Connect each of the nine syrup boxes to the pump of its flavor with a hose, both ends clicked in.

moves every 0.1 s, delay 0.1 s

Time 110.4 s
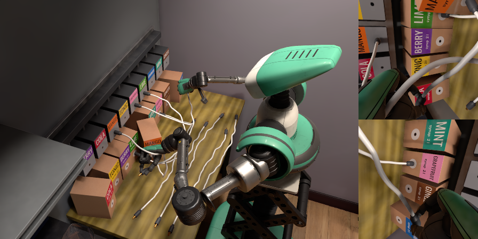C543 R512772600517564575404529496002t514536623i516561625m507545563r489543556l478542551e603748589 L463770459461568438581494442003t513464625i515438626m507455562r490456555l478459551e506725390

R530533503501513510500 L510537508505495502500e500517511
R528535503501512509500t506535482i507463479 L510538506505495502500
R526534503501511509500t507536481i508462478 L510537505505495502500
R523535504501511508500t507538479i508461476 L510537503504494502500
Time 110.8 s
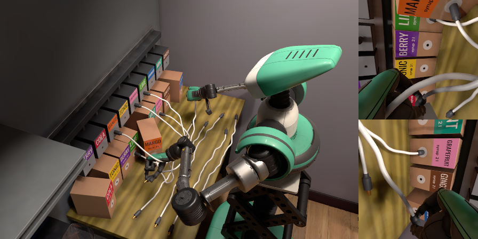C543 R523786601520566573402516513002t514535623i516561625m507545563r489543556l478542551e617748589 L467785462463572441585500448004t512465625i515438626m507455562r490456555l478459551e506732394

R520535504501510507500t507535481i508463479 L511538501503494502500t505482494i503517494
R517534505502510506500t505528487i506470485m500500499l500501499 L511537500503495502500t505484495i502514495
R515533505502509506500t504521492i504477491m500501498r500501499 L510536498502495502500t505481493i503517494e504516508
R512531504502508505500t503518494i503481493m500501499 L509532497502495502500t506476491i503521492e504514508
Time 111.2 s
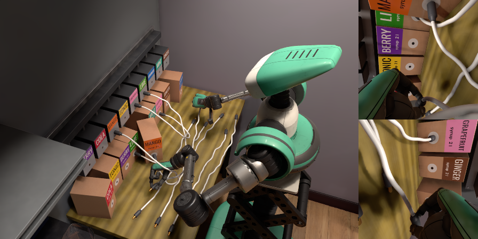C543 R531800603524566571404505527003t515535624i515560625m507545562r489543555l478542550e623751586 L471800462466573441589504455004t511466625i516440625m507455562r490456555l478459551e508740398

R509526504501506504500 L508527496502496502500t507470488i504525490e504512506
R505517503501504503500m500499501l501499500 L506519497501497502500t509465484i506529486
R503508501 L503510498t510462482i506532484
hold
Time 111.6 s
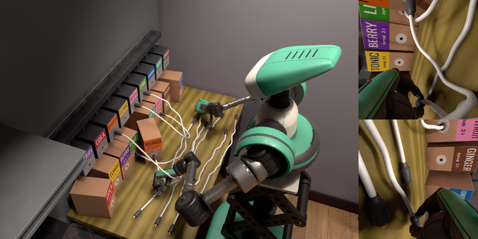C543 R535810604525567570406500534004t515534624i515561625m507545562r490544555l478542550e625754583 L474810461468573440591506460002t508465624i517441625m507455562r490456555l478459551e510745401

R500499500 Lt513466485i505528486
Lt510475491i503522491m500500499l501499500
Lt509483495i502514495r500500499l500499499
Rt503519493r500500501l500500501 Lt508483495
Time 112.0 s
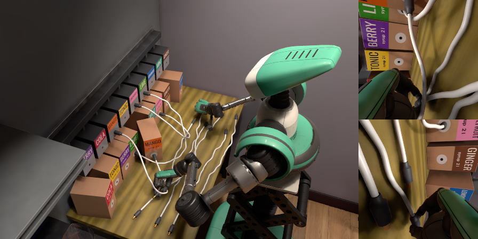C543 R535810604525567570406500534004t515534624i515561626m507545562r490544555l478542550e625755583 L474811461468573440591507460003t509466624i516440626m507455562r490456555l478458551e510745401

Li502514495m500500501
L500498500t506483495r500500501l501500501
hold
hold
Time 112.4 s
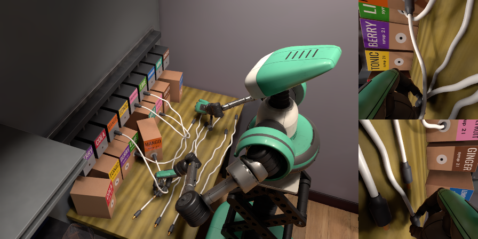C543 R535810604525567570406500534004t515534624i515561626m507545562r490544556l478542551e625755583 L474810461467573440591507459004t511466625i517439626m507455562r490456555l478458550e510745401

hold
hold
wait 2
R501500502 L503500497498499499500
R502501504 L505501494495498498500
